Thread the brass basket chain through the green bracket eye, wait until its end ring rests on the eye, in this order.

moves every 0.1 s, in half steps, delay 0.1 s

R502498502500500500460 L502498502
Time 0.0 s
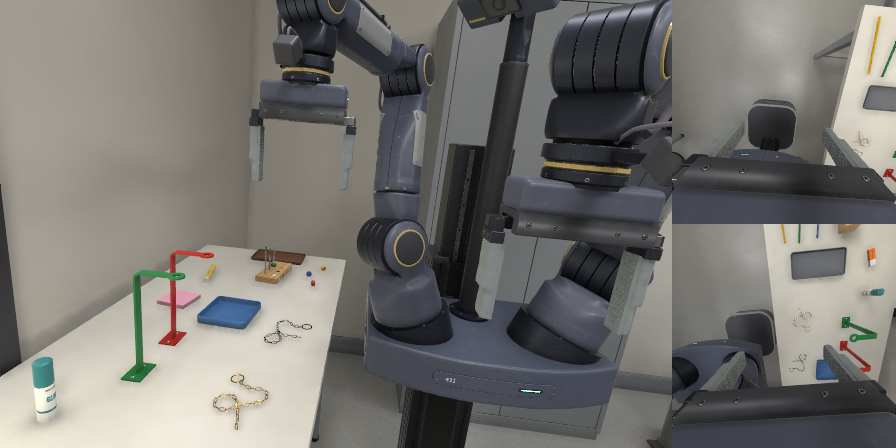C513 R489519378500600500400500509110e532468442 L553540329500600500400500509110e615479376

R498506506500506500460
R491520513500518500460
R481538521500532500460
R472554528500546500460
R470564530500552500470
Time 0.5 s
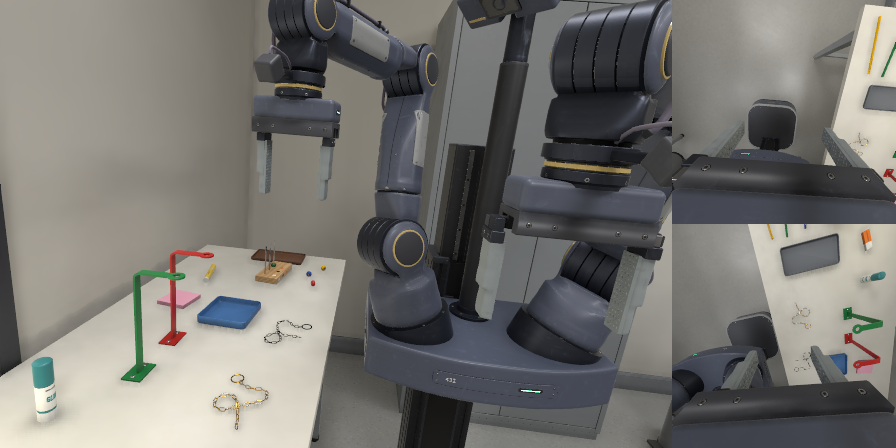C513 R485526381500600500404500526067e534468442 L553540329500600500400500509110e615479376

R470564530500554502500
R470566530500554502500
R472564530500554502500e506496474
R472568528500554500500e498496472
R474568526500554500500
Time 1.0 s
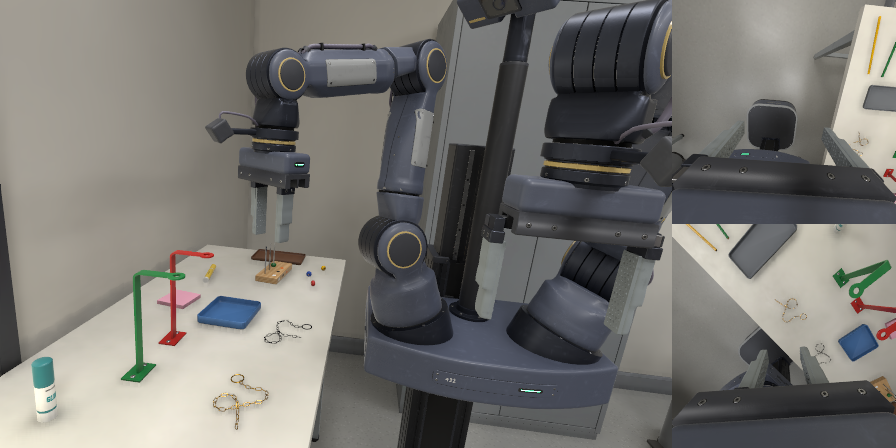C513 R478542387500600501425500566044e536467437 L553540329500600500400500509110e615479376

R474570526500554502500
R476570527500554502500
R479570523500552502500
R479572521500554502500
R481572521498554500500
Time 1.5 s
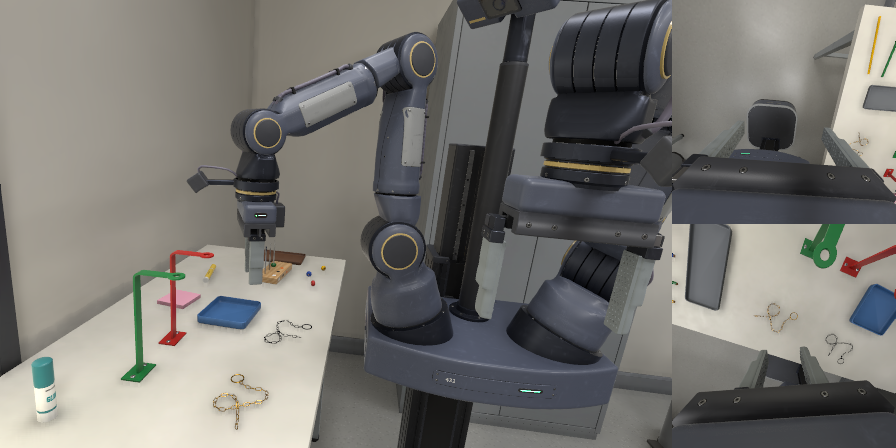C513 R470564394500600501472499596044e529467431 L553540329500600500400500509110e615479376

R483572519498552500500
R485574517500552502500
R487576515500554502500
R489576513500554502500
R489574511500554500500
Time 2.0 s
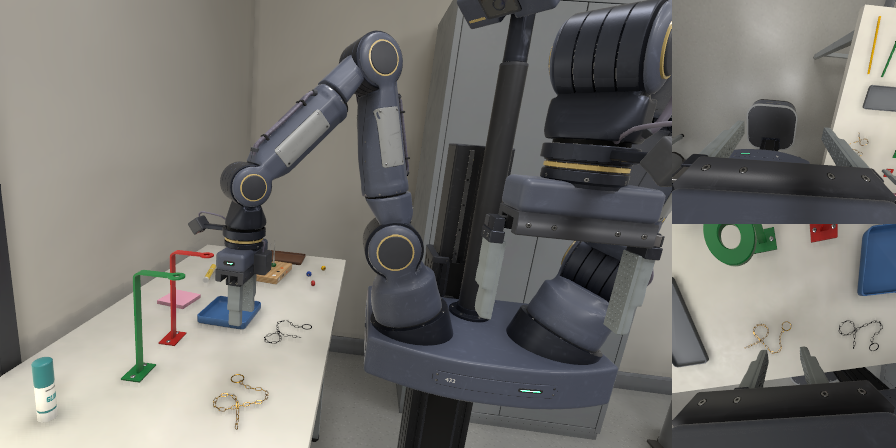C513 R465584399500600500522500598044e513469428 L553540329500600500400500509110e615479376

R491576511500554500500
R493578510500556502500
R498570506500548502500
R500560504500536502500
R500546502500522500500e450530501
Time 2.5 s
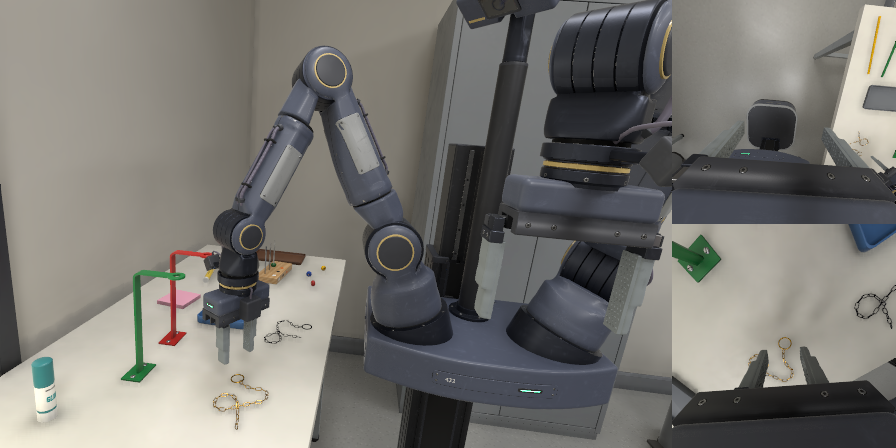C513 R463605401500600500563500577044e492477428 L553540329500600500400500509110e615479376

R502532502
R502518504
R502506502500500502500
hold
hold
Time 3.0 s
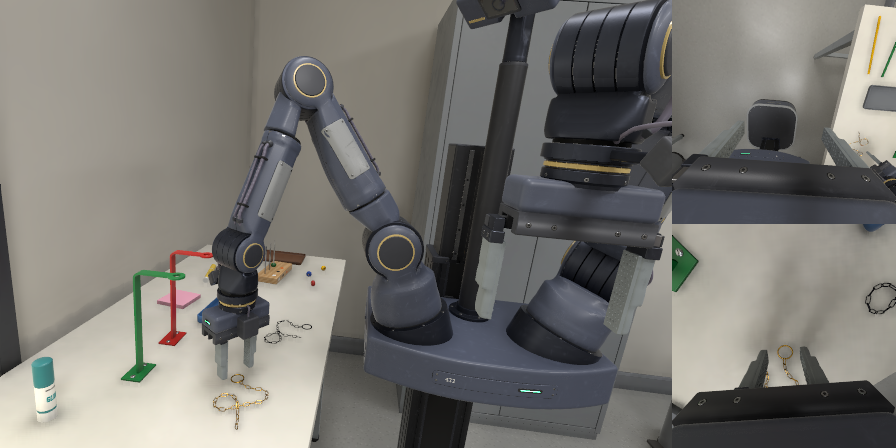C513 R463611401500600500568500573044e484482428 L553540329500600500400500509110e615479376

hold
hold
hold
R502496502
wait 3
R504500502500498500500
R506504500500494500500
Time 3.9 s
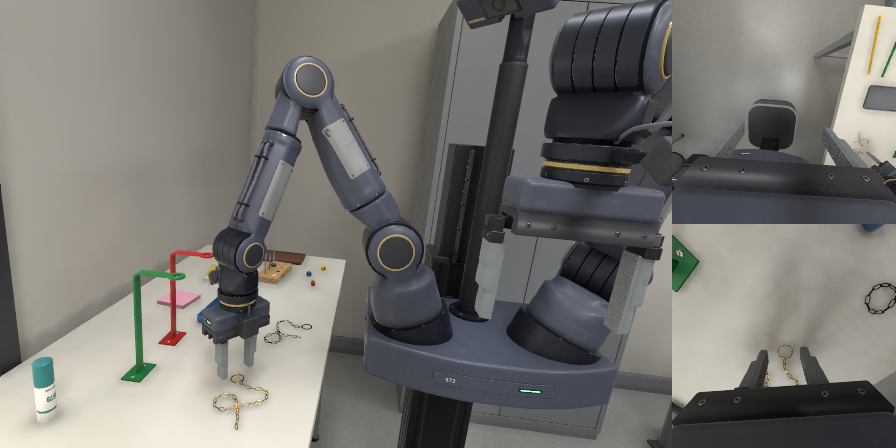C513 R463611401500600501568500573044e484482428 L553540329500600500400500509110e615479376

R508508500500490500500
R506508500500488500500
R504508500
R504510500
R502510500
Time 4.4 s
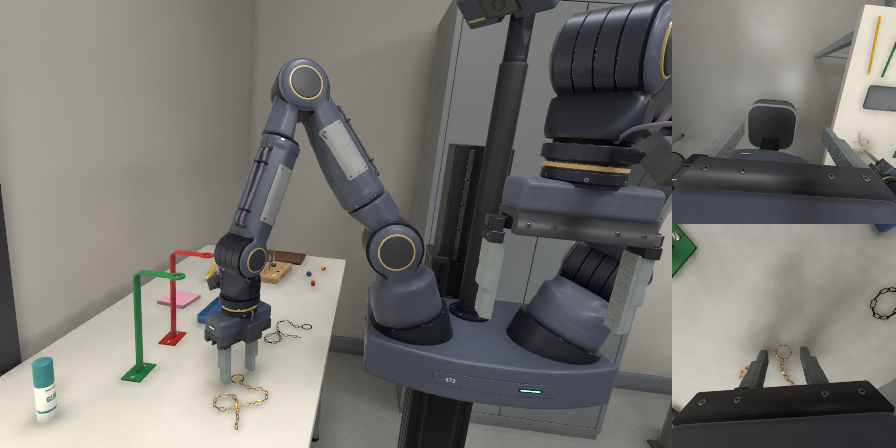C513 R464613401500600501563499578044e482483427 L553540329500600500400500509110e615479376

R502510500
R502510502
R502510502
R502498502
hold
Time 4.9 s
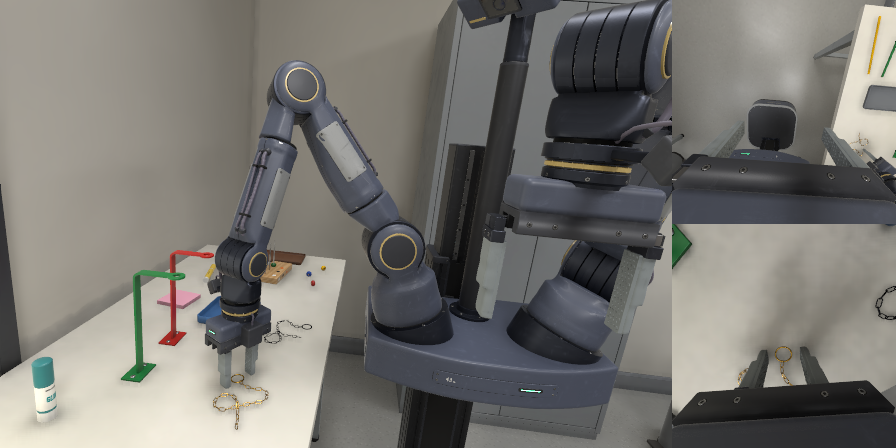C513 R464615400500600500563500578044e480484427 L553540329500600500400500509110e615479376

hold
hold
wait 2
R502498502500498500474
hold
hold
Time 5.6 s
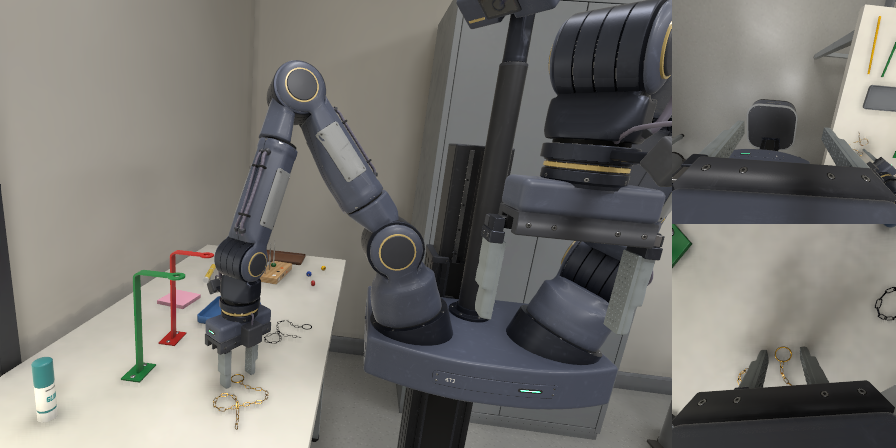C513 R464615401500600501562499578044e481484427 L553540329500600500400500509110e615479376

hold
hold
hold
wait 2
R502500502
hold
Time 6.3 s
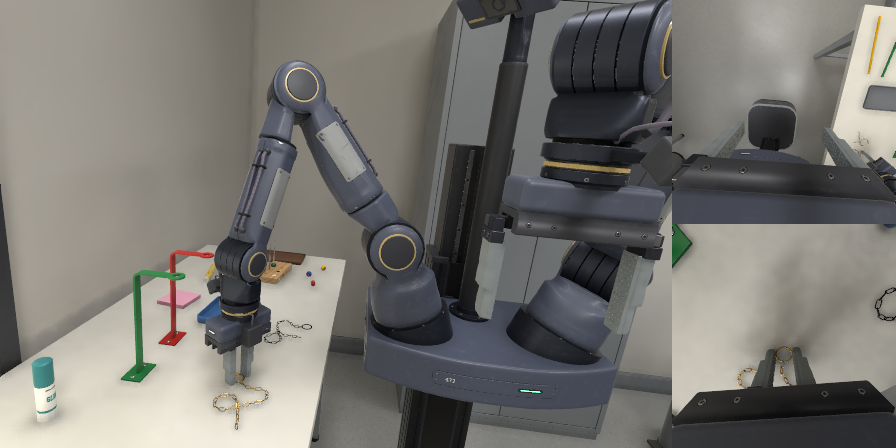C513 R464615401500600501562499578024e481484427 L553540329500600500400500509110e615479376

hold
hold
R502478498500498502500
R500452494500496502500
R501422488500494504500
R499402484500492504500
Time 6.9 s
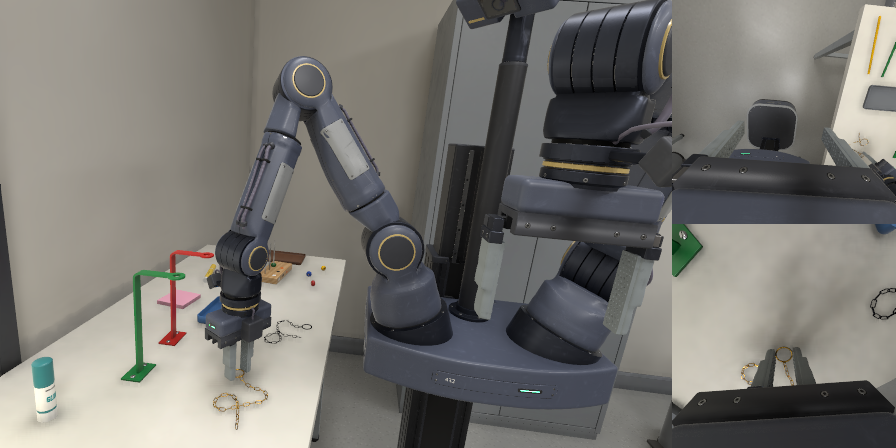C513 R464610400499600501561500579024e485481428 L553540329500600500400500509110e615479376

R499392480502488506500
R499392476502486506500
R498394472502484508500
R496392468501482510500
R498392466501482510500
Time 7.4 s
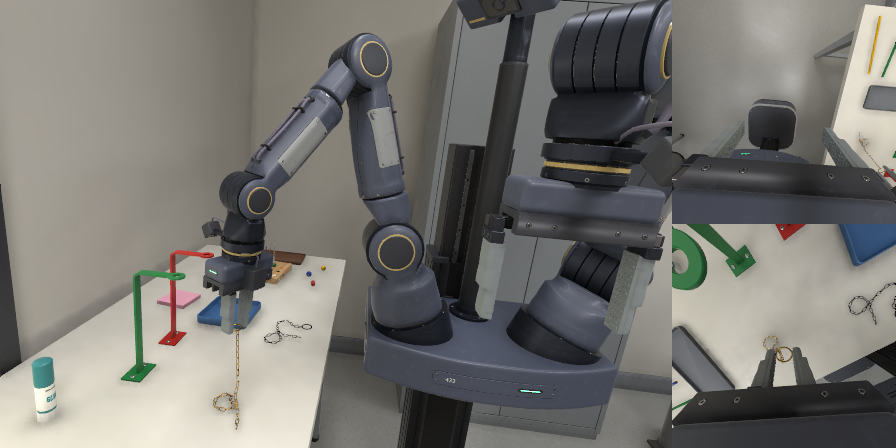C513 R463583394493600501552503585024e511470428 L553540329500600500400500509110e615479376

R498394466501482510500e566490506
R498404470501482510500e552494503
R497418476503482510500
R497430482503480510500
R499440488501480510500
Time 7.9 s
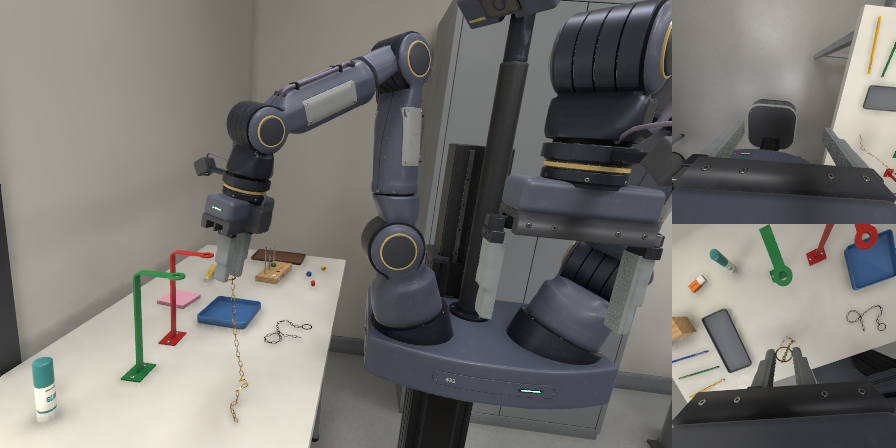C513 R462557385483599501537505593024e527467430 L553540329500600500400500509110e615479376

R500448492501482512500
R500456498501482512500
R500466500501482510500
R500472500501482510500
R502476500503482510500
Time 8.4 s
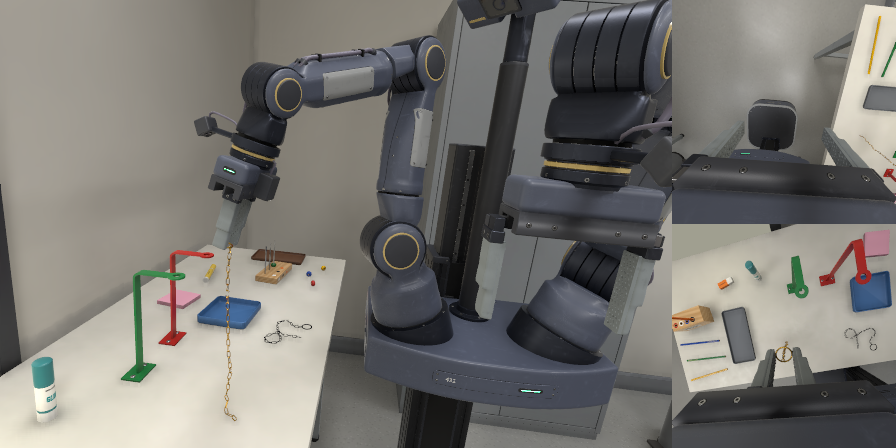C513 R462544383473596499519507598024e535467433 L553540329500600500400500509110e615479376

R502480500503482510500
R502482500501482510500
R502484500501482512500
R502484500501480512500
R502480500501482510500
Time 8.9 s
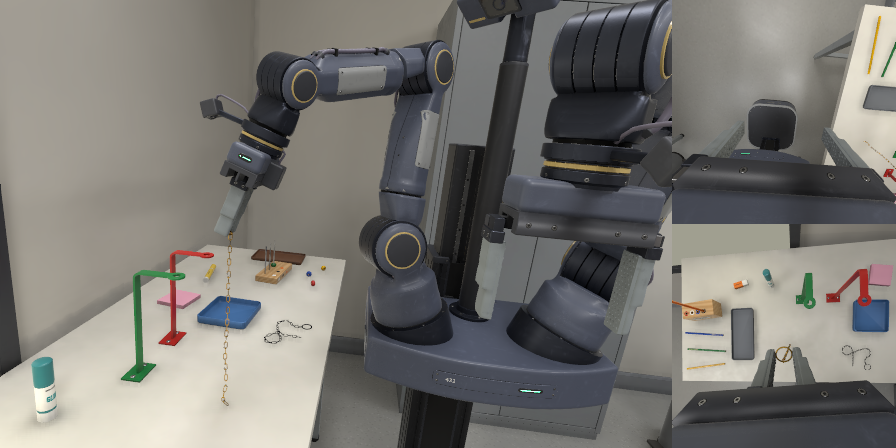C513 R462539382464593495501505600024e540468436 L553540329500600500400500509110e615479376

R502464500501482510500
R500444500501482510500
R498422502501482510500
R492410507502486508500e511504511
R483396511502488508500e504502506
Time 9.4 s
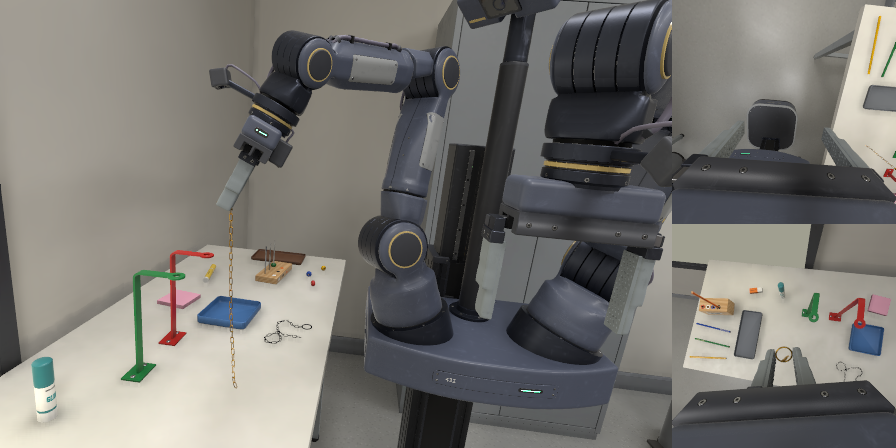C513 R461528382457590490484503599024e544469441 L553540329500600500400500509110e615479376

R477388515502488508500e490500503
R471390518502490506500e478498501
R467398522502492504500e470496494
R460410526
R452422531500496504500
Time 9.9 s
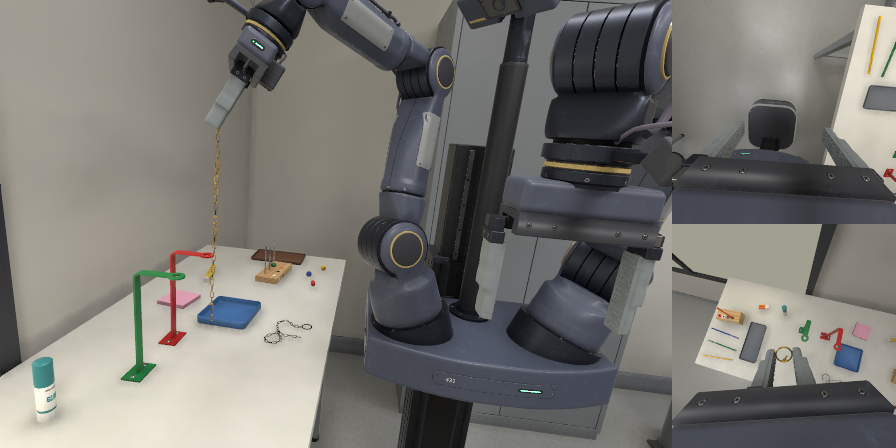C513 R455499386453587486474501596024e541469442 L553540329500600500400500509110e615479376

R448438533
R450454533
R456468529
R464480524
R471490520
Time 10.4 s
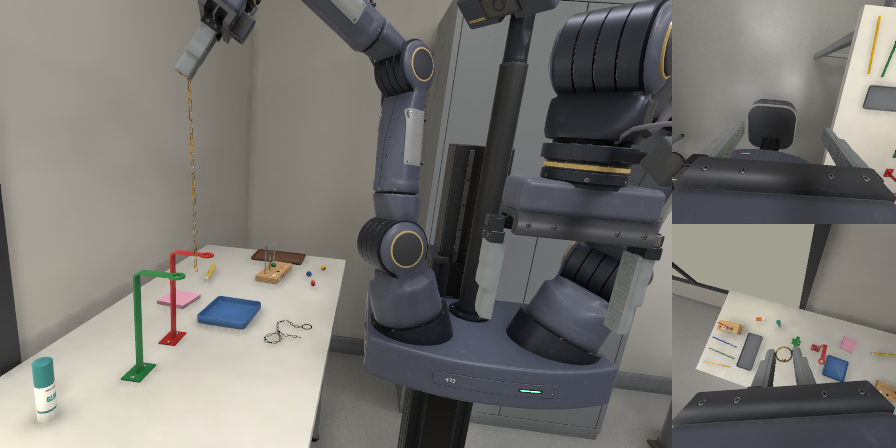C513 R441484393452587485472501596024e530468439 L553540329500600500400500509110e615479376

R475496518
R481498513
R487498511
hold
hold
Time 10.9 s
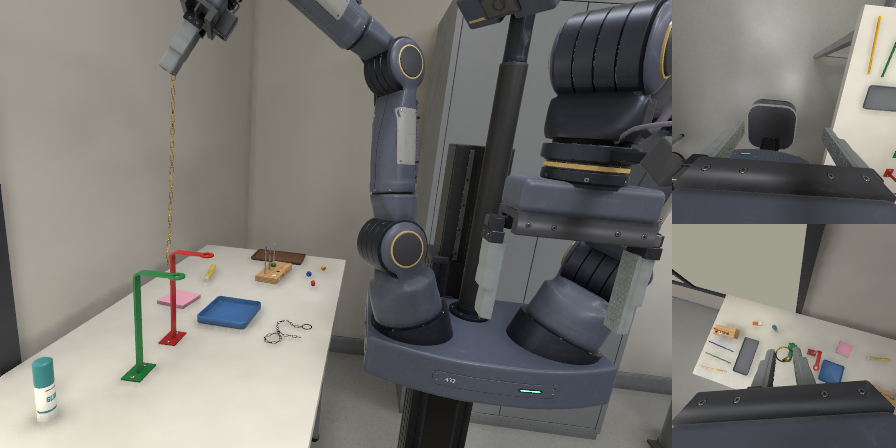C513 R435483397452587485472501596024e525468437 L553540329500600500400500509110e615479376

hold
hold
hold
hold
hold
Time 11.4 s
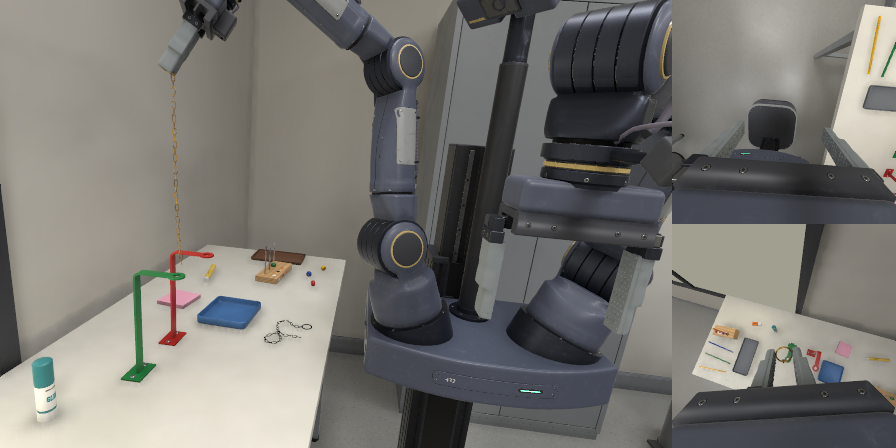C513 R435483397452587486472500596024e525468437 L553540329500600500400500509110e615479376

hold
hold
hold
hold
hold
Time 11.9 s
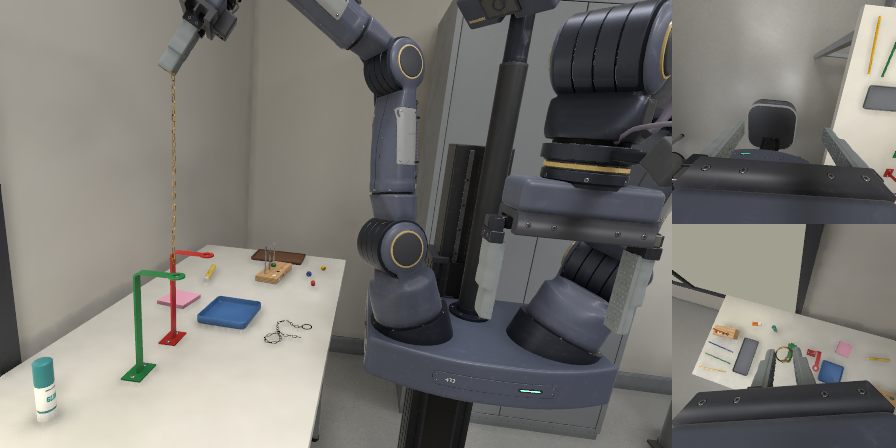C513 R435483397452587486472500596024e525468437 L553540329500600500400500509110e615479376

hold
hold
hold
hold
hold
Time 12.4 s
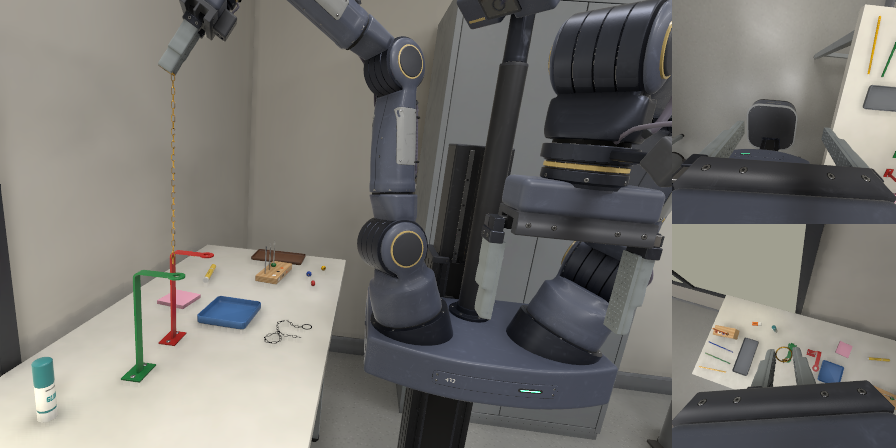C513 R435483397452587486472500596024e525468437 L553540329500600500400500509110e615479376

hold
hold
hold
hold
hold
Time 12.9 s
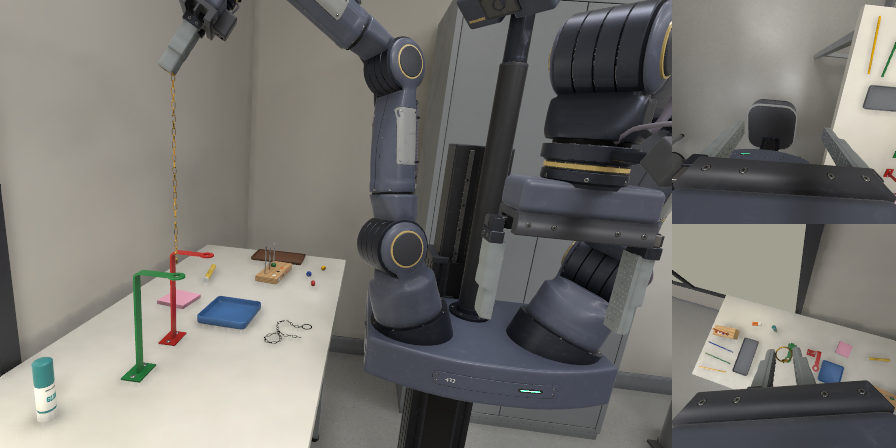C513 R435483397452587486472500596024e525468437 L553540329500600500400500509110e615479376

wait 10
R504500504
R506502504
R504506504
R504508504
R504512502
R504514502
